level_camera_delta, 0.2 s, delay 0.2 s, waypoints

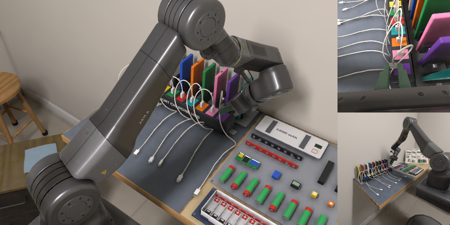R 170 728 812, -51 77 39, 61 0 79, 15. Base. Camera 836, -1 67 74, 100 2 0

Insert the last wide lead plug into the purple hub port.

R511520516500500500485 B500500499
